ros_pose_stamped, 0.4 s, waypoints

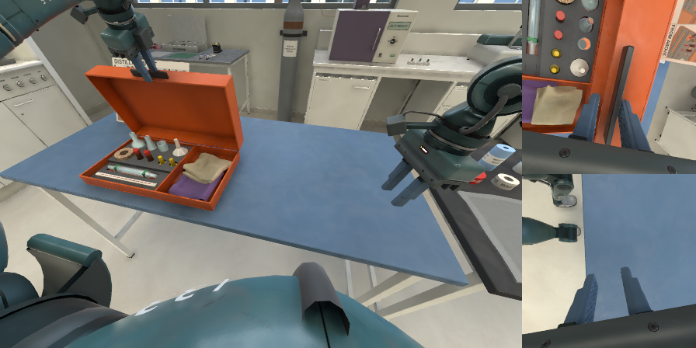R 405 -189 178, -3 14 -99, 97 23 0, 31. L 583 466 313, 33 14 -93, 94 -2 33, 25. Base. Head 14 44. Camera 109 20 460, 70 17 -69, 24 -97 0
right_pose: {position: {x: 0.4048, y: -0.1885, z: 0.1781}, orientation: {x: -0.618, y: -0.783, z: -0.045, w: 0.055}}
right_gripper: {position: 0.0310}
left_pose: {position: {x: 0.5827, y: 0.4658, z: 0.3128}, orientation: {x: 0.693, y: 0.697, z: 0.170, w: 0.069}}
left_gripper: {position: 0.0254}
base: {forward: 0.0000, left: 0.0000, turn_left: 0.000}
head: {pan: 0.245, tilt: 0.768}

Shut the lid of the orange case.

right_pose: {position: {x: 0.4045, y: -0.1887, z: 0.1779}, orientation: {x: -0.618, y: -0.783, z: -0.045, w: 0.054}}
left_pose: {position: {x: 0.5698, y: 0.4660, z: 0.3096}, orientation: {x: 0.690, y: 0.697, z: 0.176, w: 0.083}}
left_gripper: {position: 0.0193}
base: {forward: 0.0001, left: 0.0000, turn_left: 0.000}
head: {pan: 0.244, tilt: 0.768}
